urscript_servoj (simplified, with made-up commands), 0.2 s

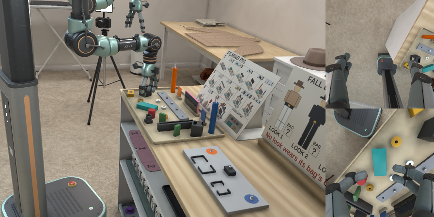R joints -6 -3 97 -3 -90 -29, 382 -222 81, 0 0 -100, 88 48 0, 52, tips 0 -35 132, 12 34 133, -12 34 133. L joints 33 -8 83 -7 -115 91, 567 184 289, 0 0 -100, 0 -100 0, 126, tips 0 75 145, 12 -74 147, -12 -74 147. Torso joints 916. Base. Camera -445 -1355 643, 58 71 -41, 79 -60 8
right: servoj([-0.1111, -0.0527, 1.6871, -0.0565, -1.5737, -0.5061])
right: rq_move(150)
right: set_thumb([0.000, -0.035, 0.132])
right: set_index([0.012, 0.034, 0.133])
right: set_middle([-0.012, 0.034, 0.133])
left: servoj([0.5681, -0.1387, 1.4510, -0.1283, -2.0135, 1.5906])
left: rq_move(0)
left: set_thumb([0.000, 0.075, 0.145])
left: set_index([0.012, -0.074, 0.147])
left: set_middle([-0.012, -0.074, 0.147])
set_torso([0.916])
set_base([0.000, 0.000, 0.0000])

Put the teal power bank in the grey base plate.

right: servoj([-0.1090, -0.0496, 1.6712, -0.0534, -1.5602, -0.5049])
right: rq_move(149)
left: servoj([0.5683, -0.1388, 1.4502, -0.1283, -2.0131, 1.5907])
